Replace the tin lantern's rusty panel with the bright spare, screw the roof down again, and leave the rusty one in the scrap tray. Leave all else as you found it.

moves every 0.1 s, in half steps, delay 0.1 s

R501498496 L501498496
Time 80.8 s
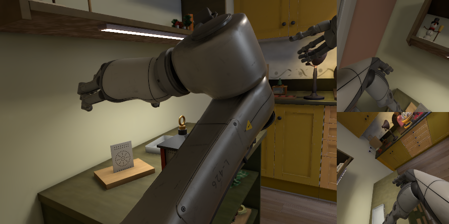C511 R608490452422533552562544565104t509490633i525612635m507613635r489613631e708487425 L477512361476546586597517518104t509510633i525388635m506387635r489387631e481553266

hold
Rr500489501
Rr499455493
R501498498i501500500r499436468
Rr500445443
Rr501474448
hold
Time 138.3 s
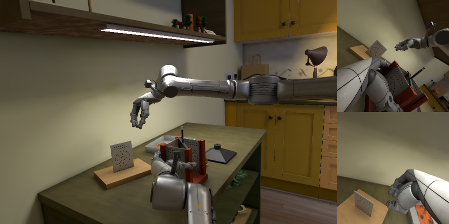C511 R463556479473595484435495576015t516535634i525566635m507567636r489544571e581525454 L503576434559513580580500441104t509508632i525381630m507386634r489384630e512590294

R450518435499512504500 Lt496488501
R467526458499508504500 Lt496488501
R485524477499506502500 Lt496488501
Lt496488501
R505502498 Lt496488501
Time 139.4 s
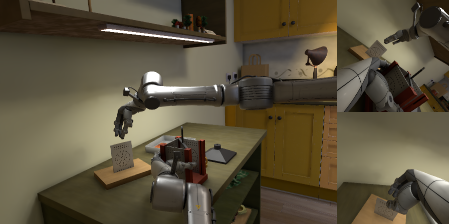C511 R450561465469594485444495582015t516535634i525566635m507567636r489544571e569525436 L502576434559513580580500441104t509508632i525381630m507386634r489384630e512590294

R509516499t500501500i501500500m500498500r500500501 Lt496488501
R509526499t500502500r500499500 Lt496488501
R507532498t500506499i500497499m499498499r500500499e498514493 Lt496488501
R505534498t500499500i500499500m499500500r500500499e499512491 Lt496488501
R506526500t500501500m500499500e497510490 Lt496488501
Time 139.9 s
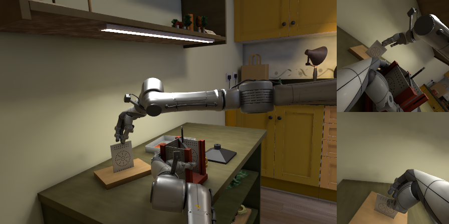C511 R450567465470594485444495582009t517539633i526565635m507564635r489543571e569528437 L502576434559513580580500441104t509508632i525381630m507386634r489384630e512590294

R507518498t499497501m500501501r500500501 Lt496488501
R507510498 Lt496488501
Rm500501500 Lt496488501
Lt496488501
Rt500501500m500498500 Lt496488501
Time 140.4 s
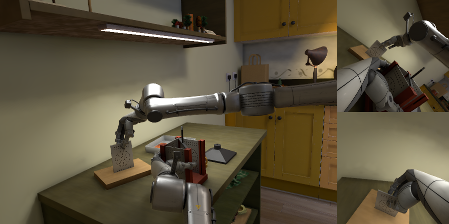C511 R450571465469594485444495582012t516536634i526565635m507565635r489543571e569530437 L502576434559513580580500441104t509508632i525381630m507386634r489384630e512590294

Rt501505500i500496500m500495500 Lt496488501
Lt496488501
Rt501505500i500496500m500495500 Lt496488501
Rt501504500i500495500m500495500 Lt496488501
Rt501504500m500495500 Lt496488501
Rt500499500i500495500m500499500 Lt496488501
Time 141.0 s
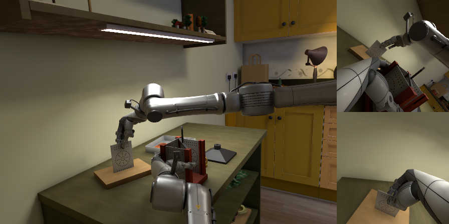C511 R450571465469594485444495582002t517542634i526560635m507559636r489543571e569530437 L502576434559513580580500441104t509508632i525381630m507386634r489384630e512590294

Rt500503499i499499500m500498499 Lt496488501
Rt501509496i499498498m500496497r500500498 Lt496488501
Rt502516495i498496498m500494497r500500497 Lt496488501
Rt502515494i499495497m499493496r500500497 Lt496488501
R507492498t501514495r500500497 Lt496488501
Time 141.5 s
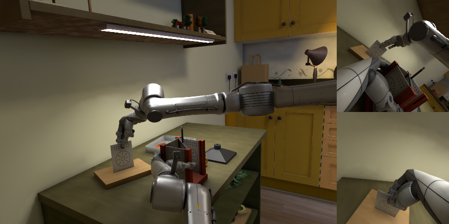C511 R450571465469594485444495582000t517543634i526558635m507557635r489543570e569530437 L502576434559513580580500441104t509508632i525381630m507386634r489384630e512590294

R507486498t501513495r500500497 Lt496488501
R507472498t501513495r500500497 Lt496488501
R507460498t501513495r500500497 Lt496488501
R507458498t501513496r500501497 Lt496488501
R506466500t501512496i498494498r500501497 Lt496488501
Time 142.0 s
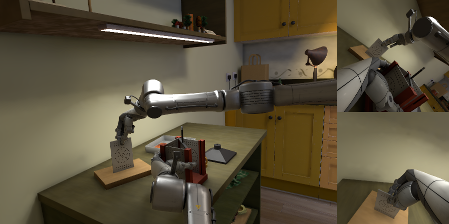C511 R450566465469594485444495582000t517544634i526558635m506557635r489543565e570528437 L502576434559513580580500441104t509508632i525381630m507386634r489384630e512590294

R506480500t500512496r500501497 Lt496488501
Rt500513495r500501498 Lt496488501
R507496498t500513495r500501498 Lt496488501
Rt500513495r500502499 Lt496488501
Rt500512496 Lt496488501
